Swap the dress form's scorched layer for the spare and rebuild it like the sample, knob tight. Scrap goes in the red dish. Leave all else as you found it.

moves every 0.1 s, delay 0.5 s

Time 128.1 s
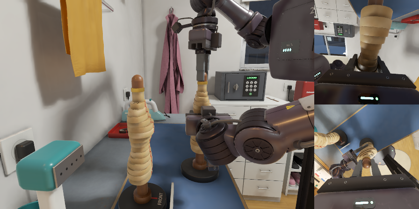C512 R533511377500600500562500579025e560423451 L535537383510500599401500510054e602491287

R504502501500557499500e494508482
R504502502500558499500e492511483
R504502501500555499500e489515484
R504501501500535499500
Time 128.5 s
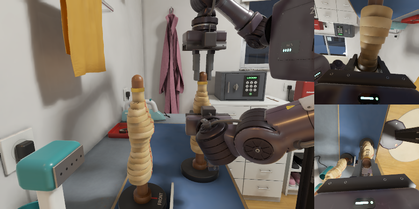C512 R533511377499600500600501504025e559423451 L535537383510500600400500510054e602491287

R504501501500513499500
hold
hold
R503501501500500499525 L502501501500500500527
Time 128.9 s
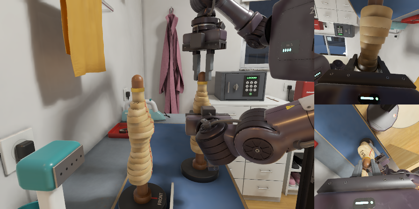C512 R533511377500600500568500426025e559423451 L535537383510500599401500510054e602491287

hold
R503501501500501500500
hold
hold
hold
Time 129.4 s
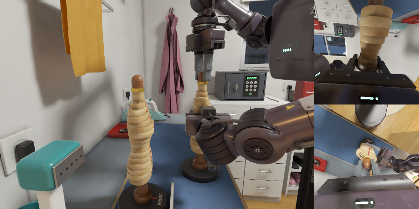C512 R533511378500600500542500409025e558425451 L535537383510500600400500510054e602491287

hold
hold
R504499501 L502500497
R504495501e499502481 L502500491
